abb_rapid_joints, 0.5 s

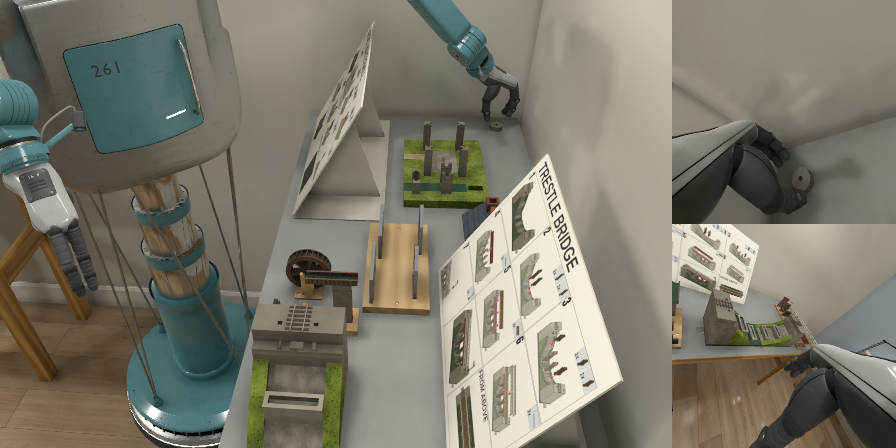R joints 34 39 -37 137 27 -104 53, 405 -188 238, 0 0 -100, 100 0 0, 96, tips 15 -12 123, 21 106 124, 4 106 125. L joints 24 83 -86 47 79 -15 80, 178 822 42, 0 0 -100, -12 -99 0, 44, tips 15 -17 125, 21 -76 125, 4 -76 125. Torso joints 412. Base. Camera 1106 -163 768, -68 37 -63, 51 86 -4
T_ROB_R: MoveAbsJ [34.0,39.0,-36.8,136.6,26.7,-104.1,53.3], vmax, fine, tool0;
T_ROB_R: g_MoveTo 96.0;
T_ROB_R: Set_thumb [15.0,-12.0,123.1];
T_ROB_R: Set_index [21.2,105.6,124.3];
T_ROB_R: Set_middle [4.0,106.3,125.3];
T_ROB_L: MoveAbsJ [23.7,82.7,-86.2,47.3,79.3,-15.1,80.4], vmax, fine, tool0;
T_ROB_L: g_MoveTo 43.9;
T_ROB_L: Set_thumb [15.1,-17.1,124.5];
T_ROB_L: Set_index [21.0,-76.2,125.4];
T_ROB_L: Set_middle [4.2,-75.9,125.1];
Set_torso [411.7];
Set_base [0.0,0.0,0.0];

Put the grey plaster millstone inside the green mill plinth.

T_ROB_L: MoveAbsJ [22.5,77.5,-85.4,40.5,85.3,-14.3,74.0], vmax, fine, tool0;
T_ROB_L: g_MoveTo 43.1;
T_ROB_L: Set_thumb [15.1,-19.0,124.5];
T_ROB_L: Set_index [21.0,-74.8,125.4];
T_ROB_L: Set_middle [4.3,-75.0,125.1];
Set_base [0.0,-0.1,0.0];
